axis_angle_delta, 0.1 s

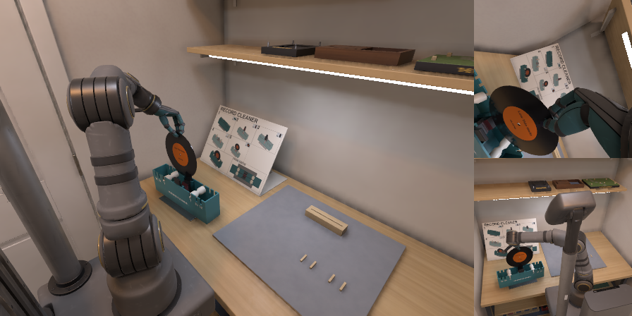R 348 320 296, 13 -32 -94, 98 21 6, 0, tips 13 35 104, 19 45 105, 4 44 105. Base. Camera -15 -379 627, 59 64 -49, 74 -68 0

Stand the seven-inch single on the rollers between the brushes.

position: -0.1 -0.1 -1.7; thumb: 0.0 1.3 -0.6; index: -0.1 -0.7 -0.3; middle: 0.0 -0.7 -0.4
